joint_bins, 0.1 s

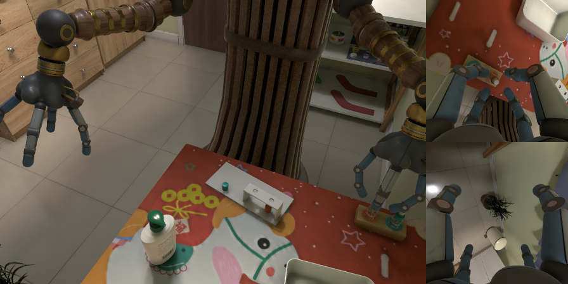R joints 2 4 3 99 0 -73 45, 707 -300 199, 50 -5 -87, 54 -76 35, 195, tips 0 -110 179, 110 0 179, 0 109 179, -110 0 179. L joints 8 -22 32 108 28 -73 131, 372 494 99, 39 -5 -92, 91 -12 39, 53, tips 0 36 179, 36 0 179, 0 -37 179, -37 0 179. Torso joints 597. Base. Camera 1004 375 762, -63 -36 -69, -50 87 0

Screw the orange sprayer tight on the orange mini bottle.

128 128 128 128 128 128 128 255 128 128 128 128 128 128 128 128 128 128 128 128 127 137 125 126 111 111 148 64 128 125 128 125 128 128 128 131 128 131 128 128 128 128 128 128
